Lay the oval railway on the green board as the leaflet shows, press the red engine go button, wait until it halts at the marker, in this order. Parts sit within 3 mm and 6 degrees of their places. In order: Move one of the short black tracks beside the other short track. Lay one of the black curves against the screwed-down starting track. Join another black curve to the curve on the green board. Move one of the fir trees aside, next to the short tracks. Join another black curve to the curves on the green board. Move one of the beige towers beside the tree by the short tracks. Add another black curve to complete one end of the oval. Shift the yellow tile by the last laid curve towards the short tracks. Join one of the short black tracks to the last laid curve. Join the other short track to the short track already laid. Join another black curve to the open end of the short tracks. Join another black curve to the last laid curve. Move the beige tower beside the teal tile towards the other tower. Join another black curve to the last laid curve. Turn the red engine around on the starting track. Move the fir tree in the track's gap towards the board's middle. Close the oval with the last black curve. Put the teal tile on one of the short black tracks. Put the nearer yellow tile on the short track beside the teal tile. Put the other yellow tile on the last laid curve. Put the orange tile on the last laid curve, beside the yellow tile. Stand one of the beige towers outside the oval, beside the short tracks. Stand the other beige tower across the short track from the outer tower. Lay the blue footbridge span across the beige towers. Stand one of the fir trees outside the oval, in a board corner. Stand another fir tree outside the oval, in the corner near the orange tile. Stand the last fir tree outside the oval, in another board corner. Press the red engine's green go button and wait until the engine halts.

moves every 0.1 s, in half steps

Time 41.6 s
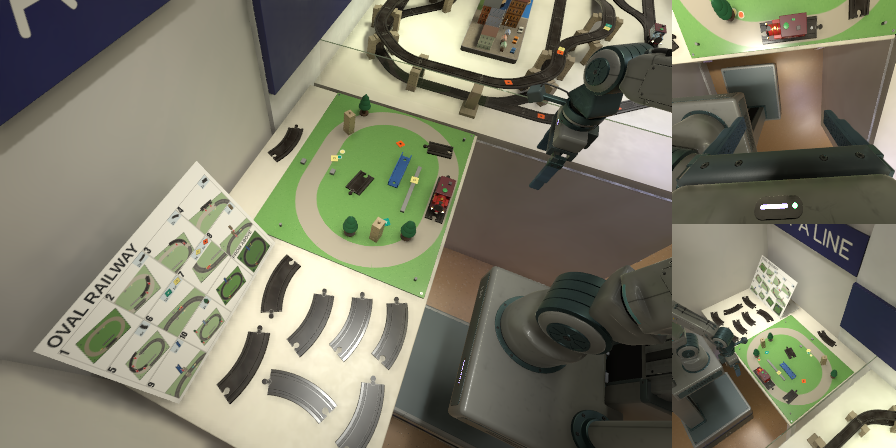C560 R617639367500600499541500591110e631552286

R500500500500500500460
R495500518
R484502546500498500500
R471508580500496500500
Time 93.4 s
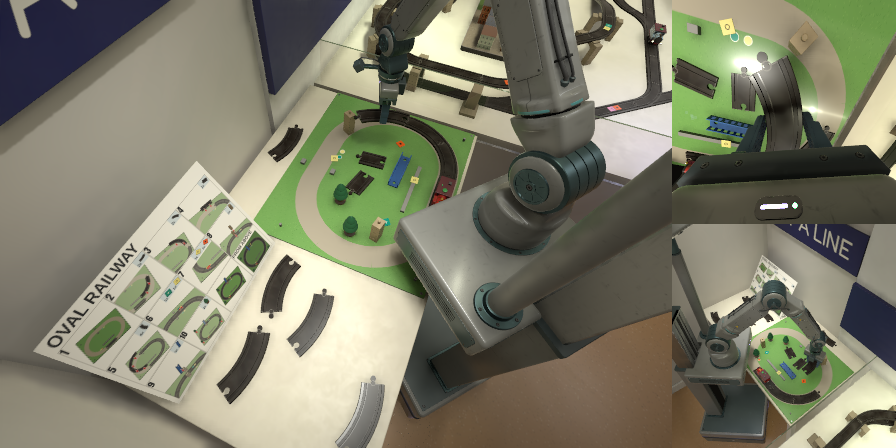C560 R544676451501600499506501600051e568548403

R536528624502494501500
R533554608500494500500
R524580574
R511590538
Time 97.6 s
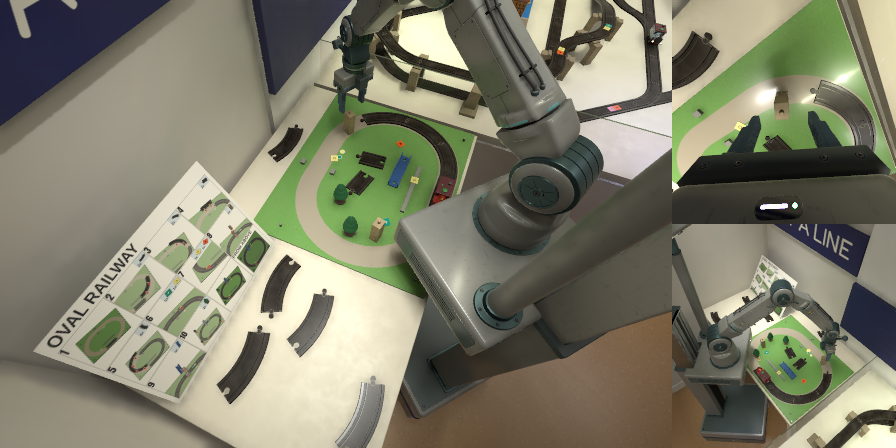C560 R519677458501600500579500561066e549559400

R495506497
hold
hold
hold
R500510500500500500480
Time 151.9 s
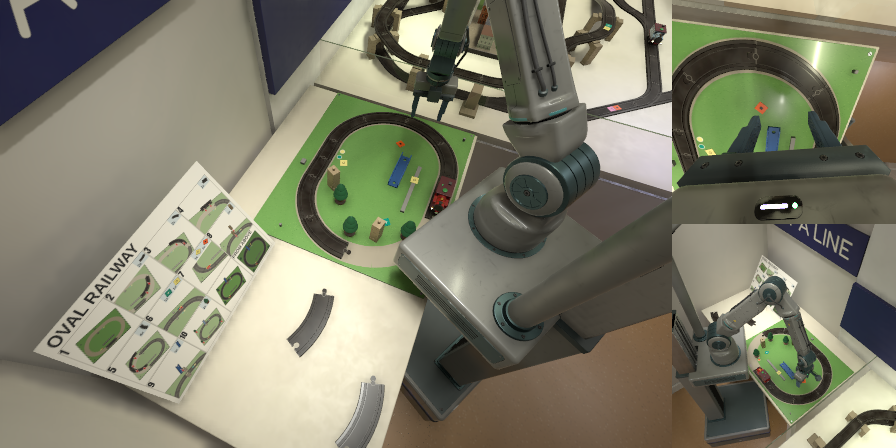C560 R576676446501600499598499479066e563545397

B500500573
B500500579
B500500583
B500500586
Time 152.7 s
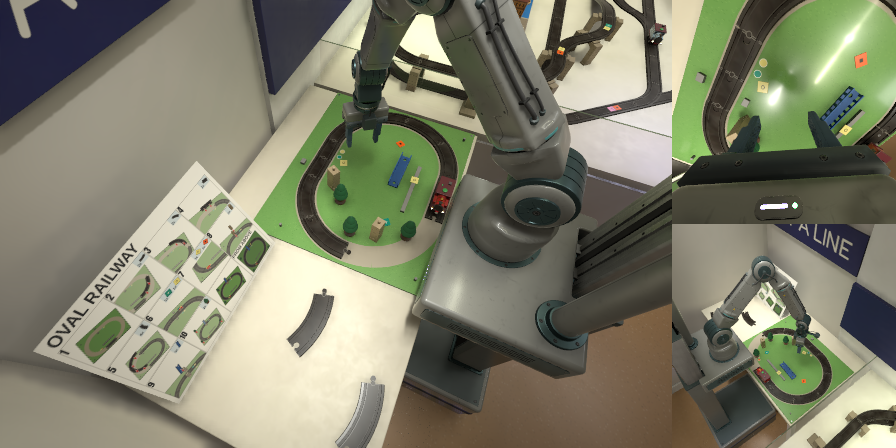C560 R524676417502600499596499528066e537545370

B500500592
B500500590
B500500588
B500500585
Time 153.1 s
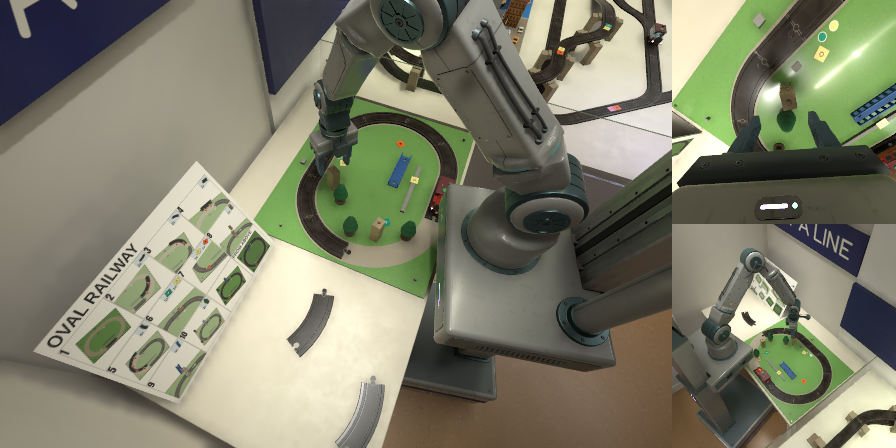C560 R505676393502600500586499551066e529545351

B500500582
B500500578
B500500574
B500500568
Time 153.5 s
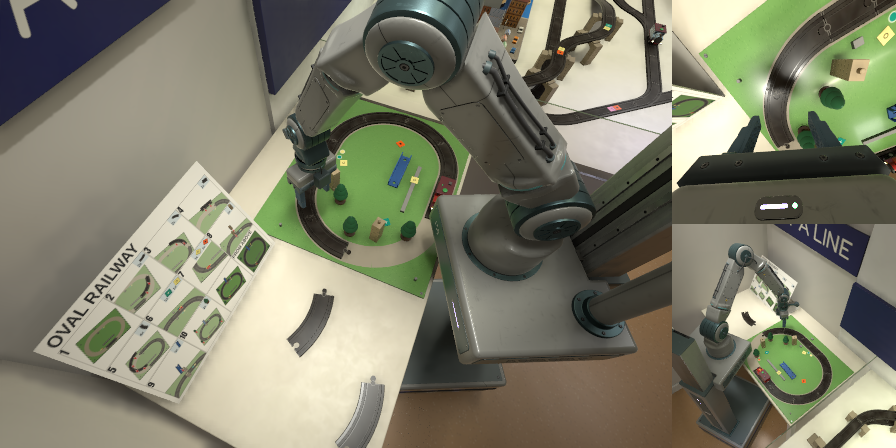C560 R493676369502600500573499568066e526545333

B500500562
B500500555
B500500549
B500500541
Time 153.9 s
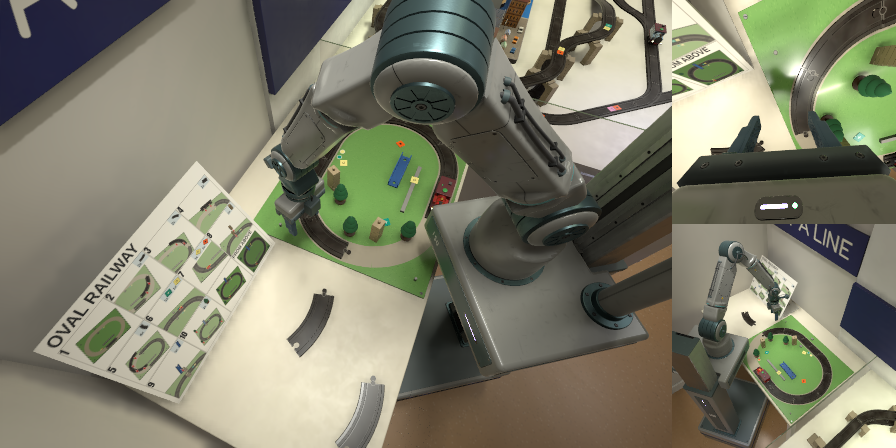C560 R488676351502600500562499579066e526545319

B500500534
B500500525
R501500503 B500500518
B500500509
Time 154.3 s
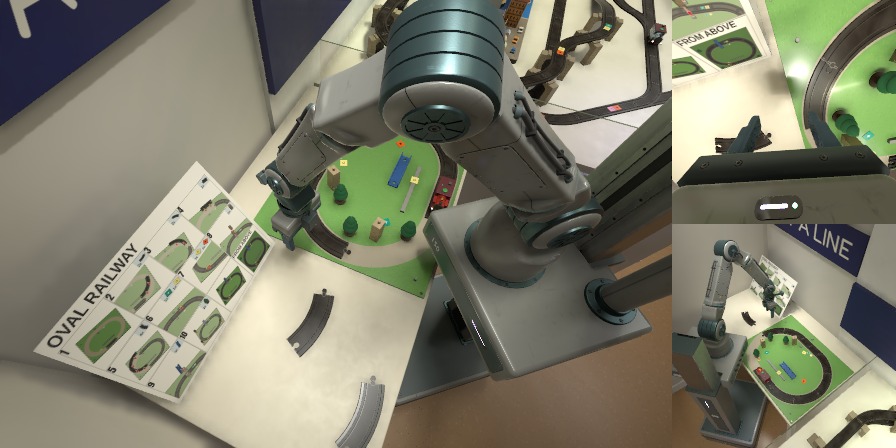C560 R487676343502600500556499583066e527545313

B496500503
B486501500
R502498501 B471501499
B457500500
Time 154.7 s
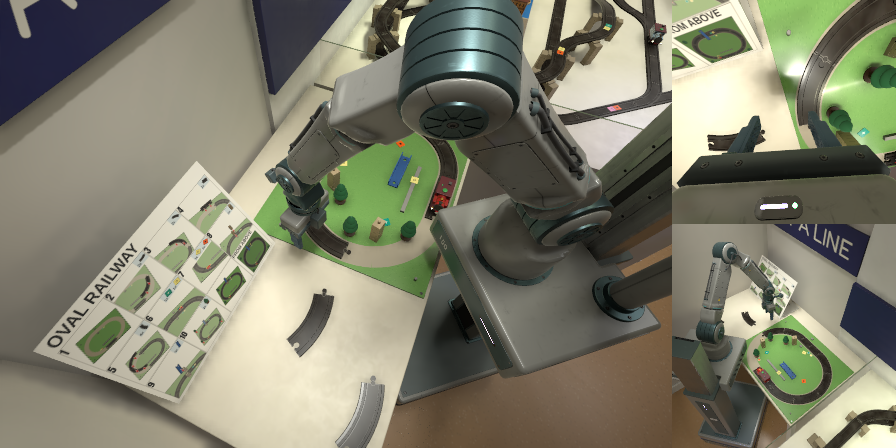C560 R492676345502600500557498582066e532545315

B446500503
B439500502
B436500500
B437500500
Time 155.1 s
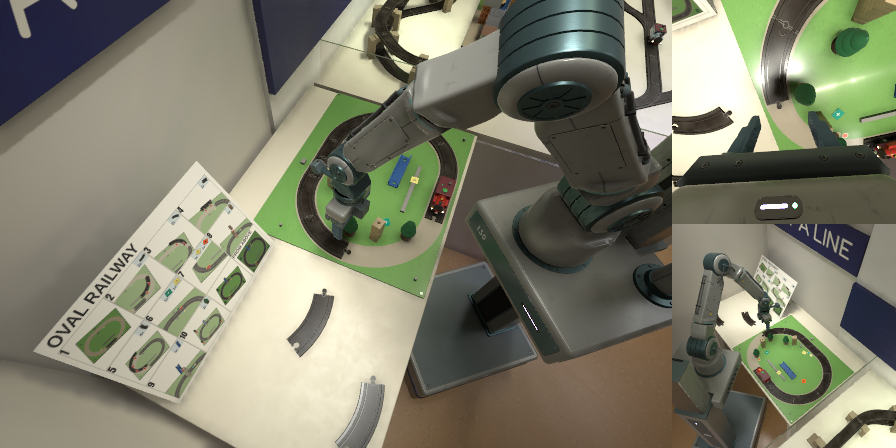C560 R518676352502600500556499583066e555545321

B443500500
B453500500
B467500500
B482500500
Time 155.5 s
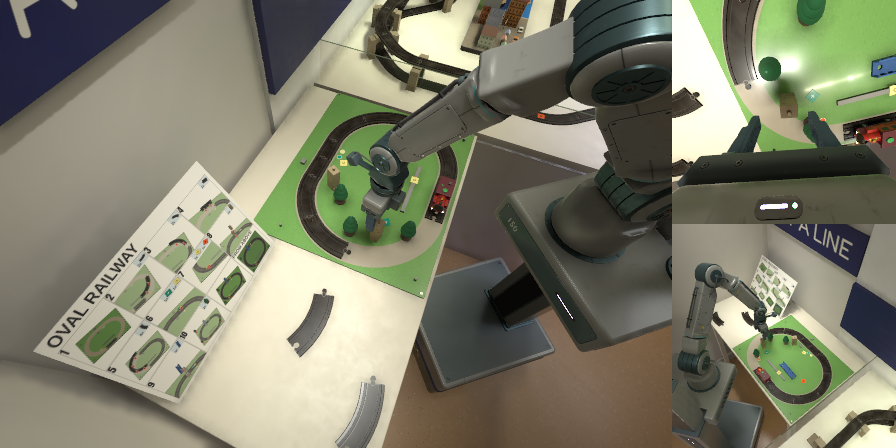C560 R535675357501600500556499583066e574545326

hold
hold
hold
hold
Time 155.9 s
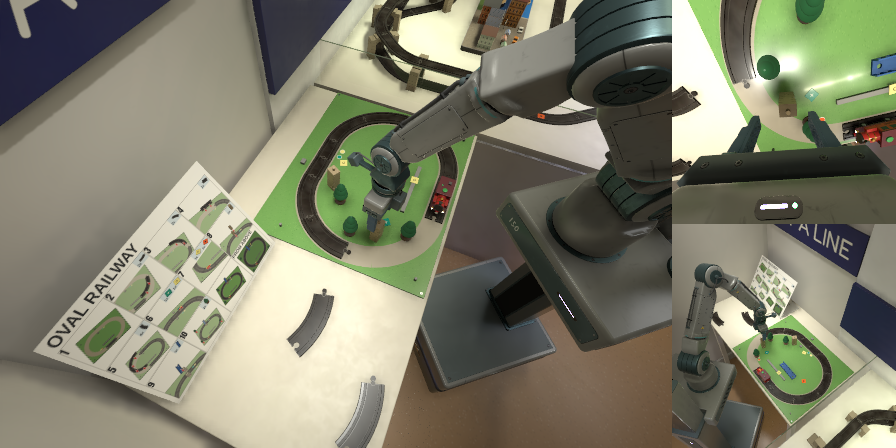C560 R535676357502600500556499583066e575545327

R502500501500500500486 B500500500
R503508504499502502500
R505514507499504502500
R505512507
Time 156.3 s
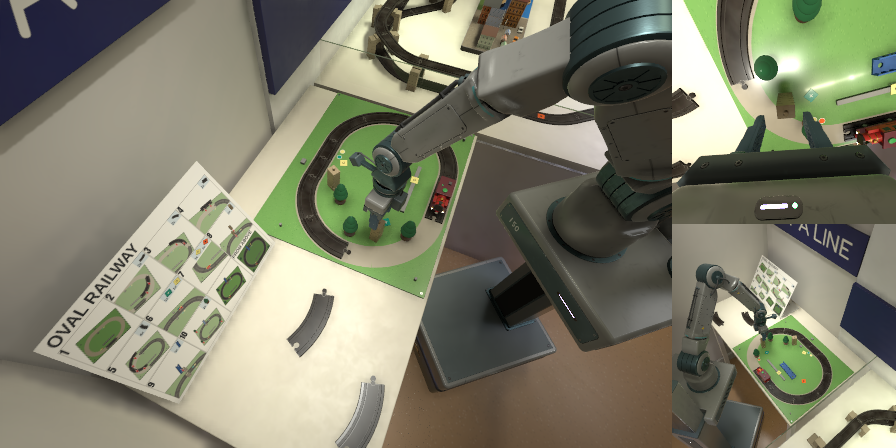C560 R535677358501600500557500582052e575545328

hold
hold
hold
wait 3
R502512501499500502500
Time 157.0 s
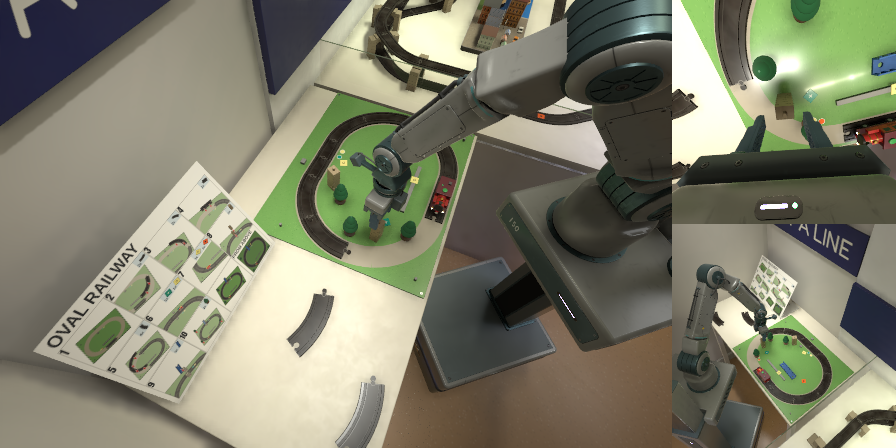C560 R536678358501600500558500582052e574546328

R504524500
R504536500
R500542500
R498542499
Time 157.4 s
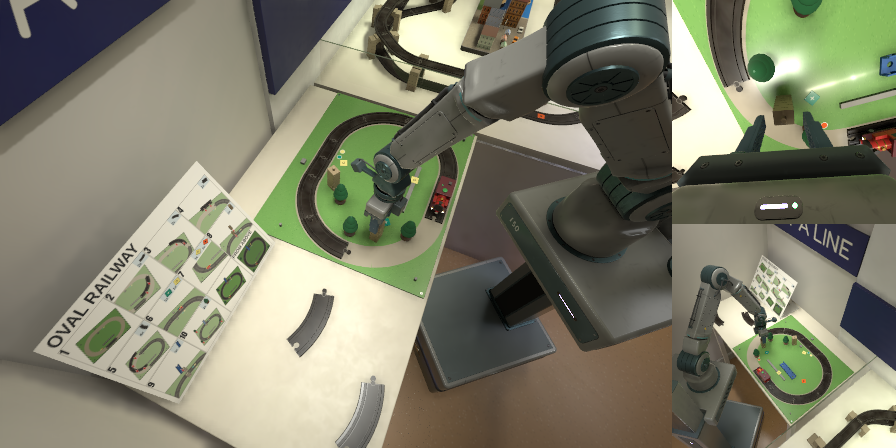C560 R536684358500600499558500582052e571549331

R499538502
R500530500
R500522500
R501514498
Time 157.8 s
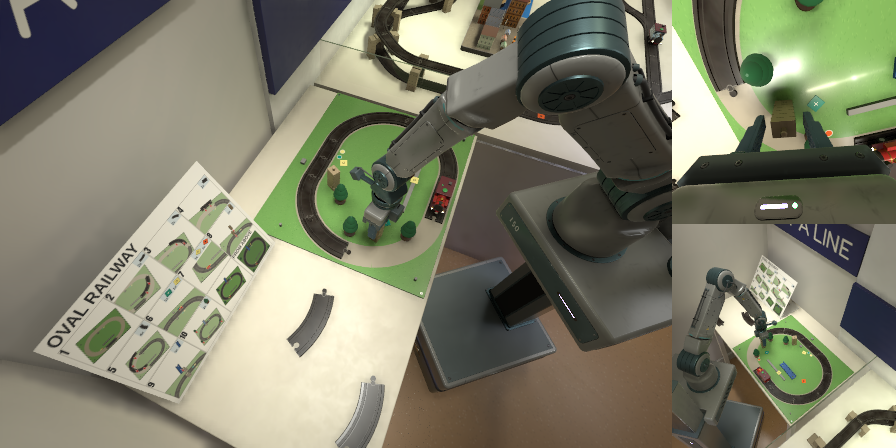C560 R536691358500600499557500582052e567553333

R500508500
hold
hold
hold
R500500500500500500468
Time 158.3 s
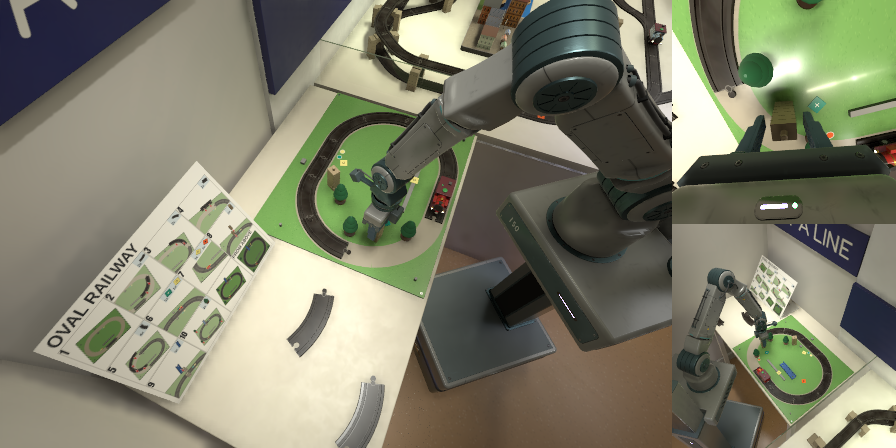C560 R536692358500600499557500582052e567554334

hold
hold
hold
hold
hold
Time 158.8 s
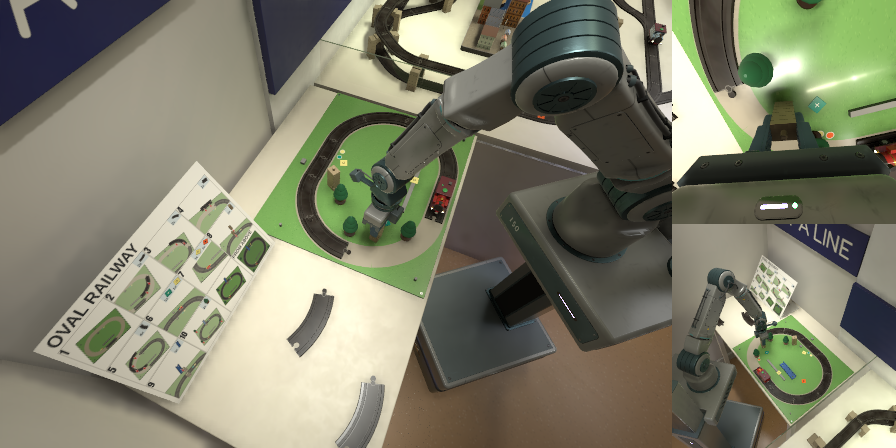C560 R536692358500600499557500582029e566554333

R502472501
R504440502
R513410509
R519402515
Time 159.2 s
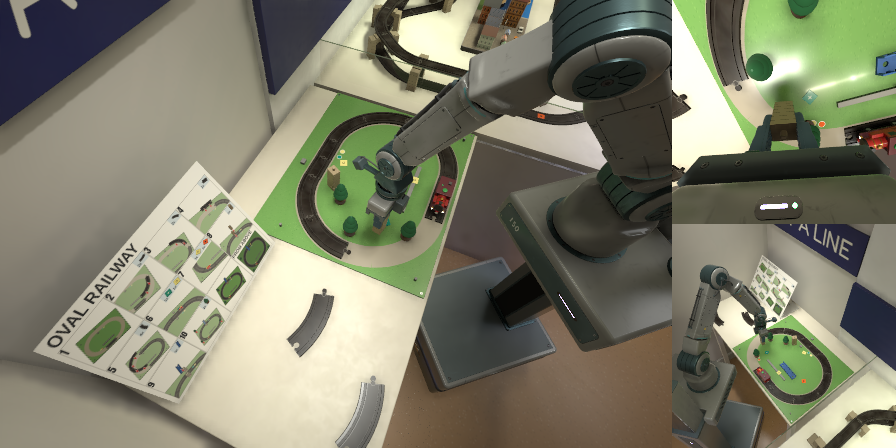C560 R537682359500600500557500582029e573547331

R505418530
R476446544
R412482566
R365512578
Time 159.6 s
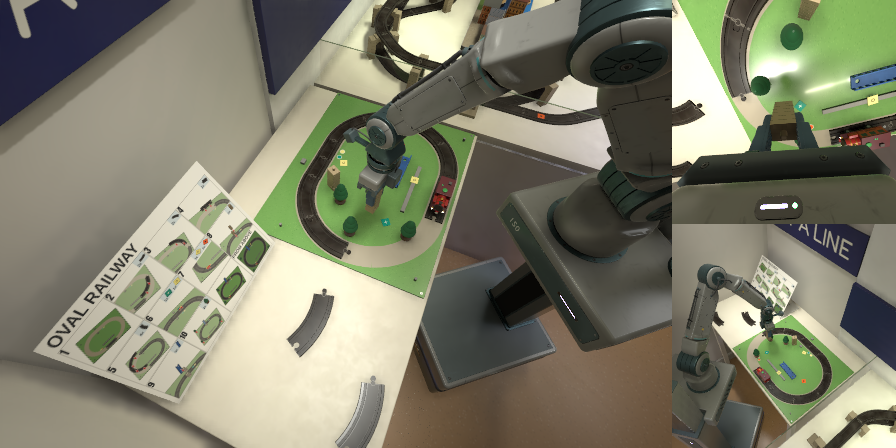C560 R531669367500600499558500582029e576543332

R384552560e418590526
R436578531
R480578507
R496562500
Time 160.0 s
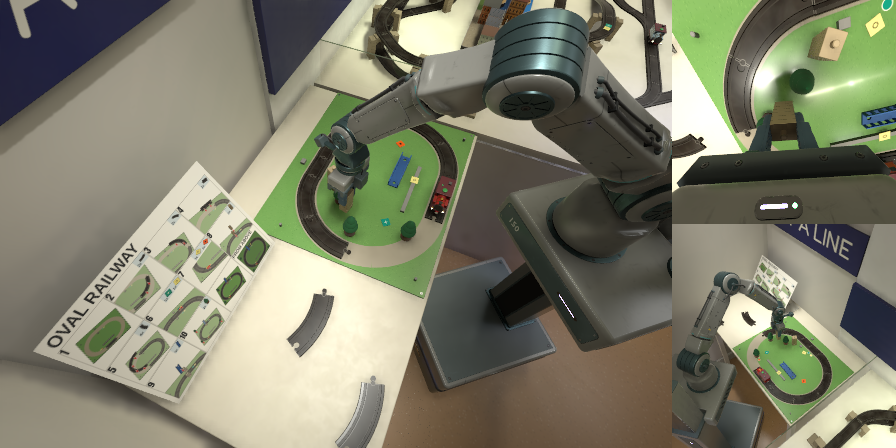C560 R515683375501600500557500582029e562559337

R500536500
hold
R501500498
hold
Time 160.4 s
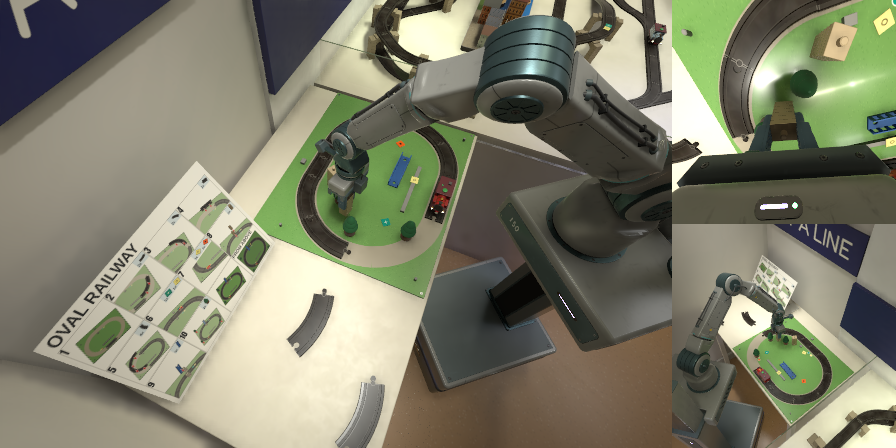C560 R515686375500600500557500582029e561562338

hold
hold
R501512503
R501524503
R499528502
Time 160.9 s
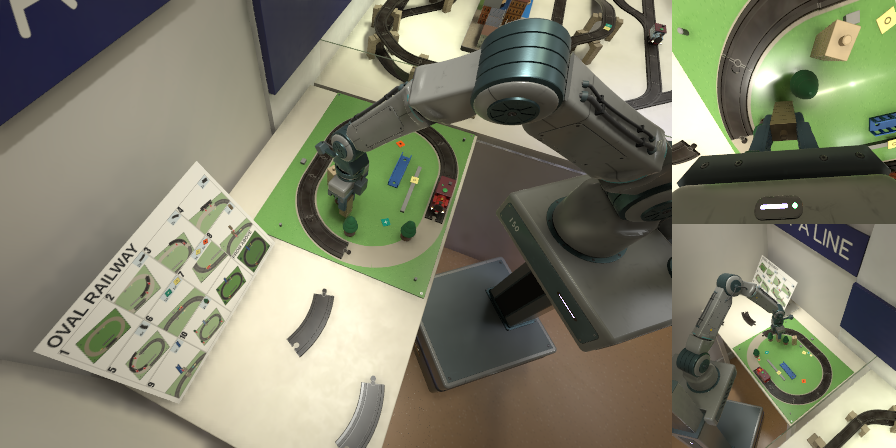C560 R515689375500600499557500582029e560563339

R500518500
R500510500
R500508500
hold
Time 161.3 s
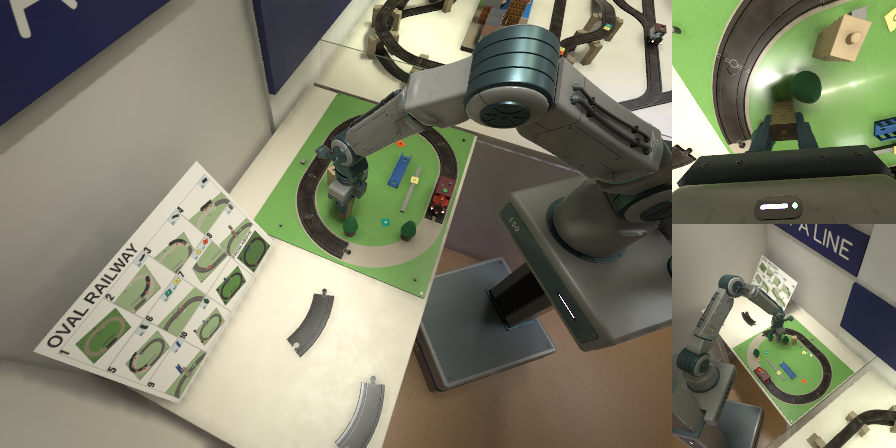C560 R515691375500600500558500582029e559565339

hold
hold
R500500500500500500540
R500500500500500500540
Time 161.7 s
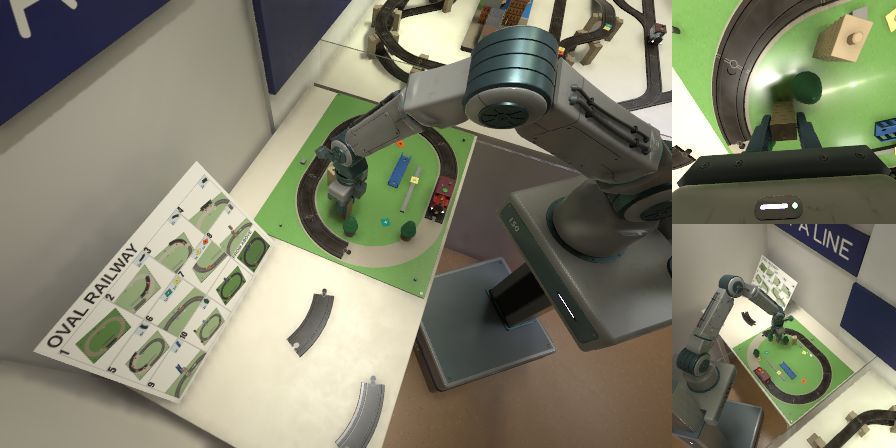C560 R515692375500600500558500582050e559565339

R500500500500500500536
hold
hold
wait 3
R500474500
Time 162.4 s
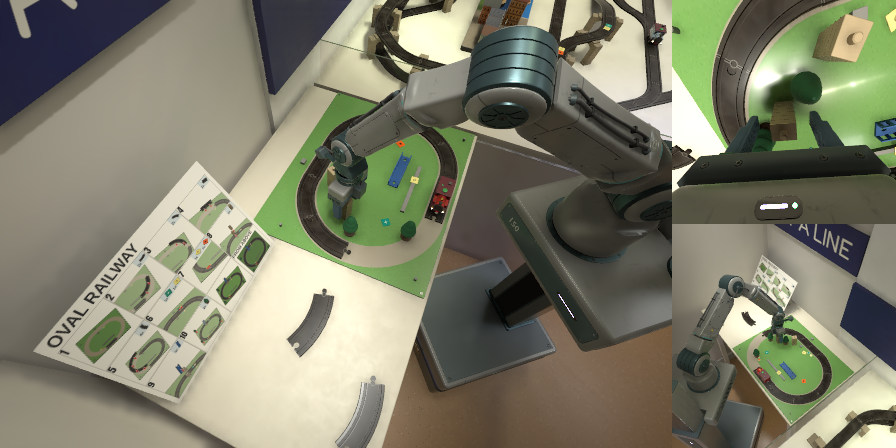C560 R515692375500600500558500582070e559565339

R499444497500498500500
R497414485500490500500
R495408468500480500500
R483428434500458500500
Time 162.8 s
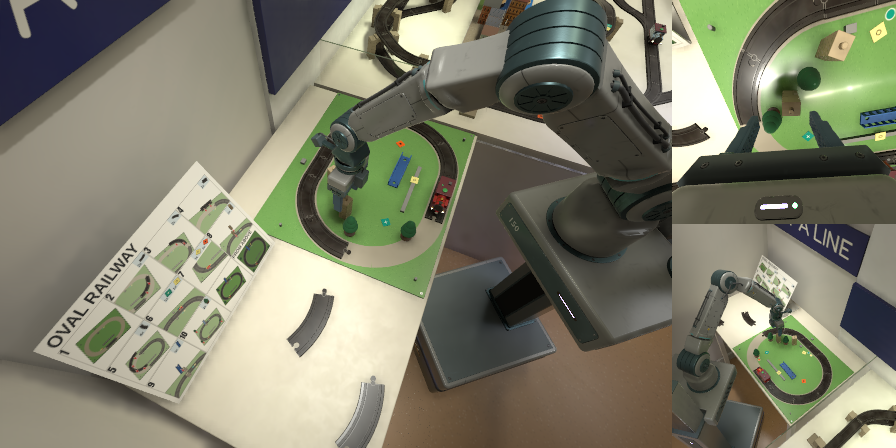C560 R514675371500600499549501587070e565556336

R476458405502440501500
R469482388503430499500e513490450
R470492386501428498500e508498452
R472498387500428500500
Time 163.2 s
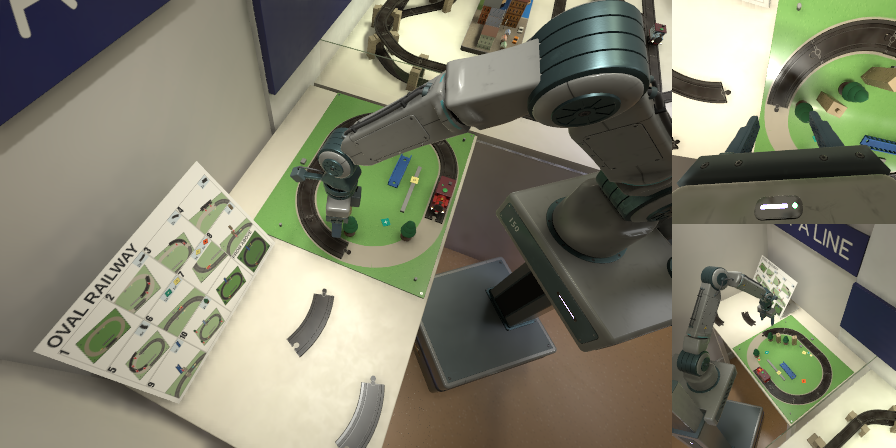C560 R509672349500600500503500600070e569553327

R472500387500428500500
R470504386500428500500
R470510386500428500500
R471522389500428500500
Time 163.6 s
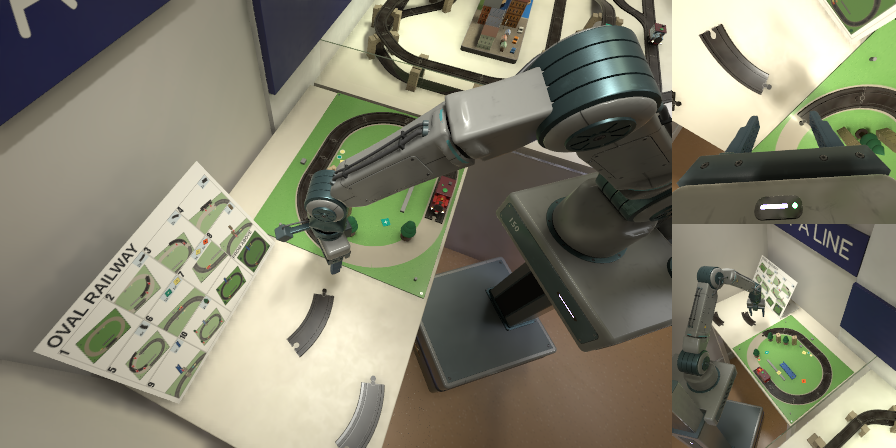C560 R503673327500600500454500589070e568555320

R471532389502430501500
R472552392502432501500
R475568398500436500500
R479578421500448500500
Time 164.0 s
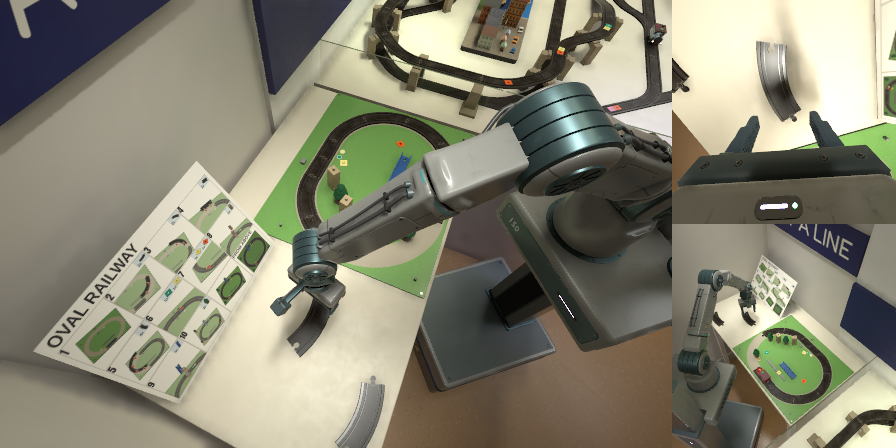C560 R498682308500600501422499562070e563564313

R485580444499464502500
R492570468499480502500
R498556487
R499532497
